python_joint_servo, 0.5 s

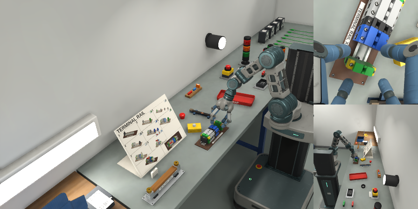R joints -4 103 14 131 -23 24 21, 292 -330 874, 33 -20 -92, -35 -93 8, 76, tips 0 -48 157, 47 0 157, 0 48 157, -47 0 157. Torso joints 568. Base. Camera 1586 378 2015, -61 -56 -56, -63 77 -9
arm.servo_j([-0.065, 1.803, 0.247, 2.291, -0.401, 0.419, 0.375])
arm.gripper.move(0.076)
arm.move_thumb(0.000, -0.048, 0.157)
arm.move_index(0.047, 0.000, 0.157)
arm.move_middle(0.000, 0.048, 0.157)
arm.move_ring(-0.047, 0.000, 0.157)
torso.move(0.568)
base.move(0.000, 0.000, 0.000)

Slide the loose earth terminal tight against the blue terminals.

arm.servo_j([0.066, 1.752, 0.421, 2.159, -0.619, 0.594, 0.119])
arm.move_index(0.048, 0.000, 0.157)
arm.move_middle(0.000, 0.047, 0.157)
arm.move_ring(-0.048, 0.000, 0.157)
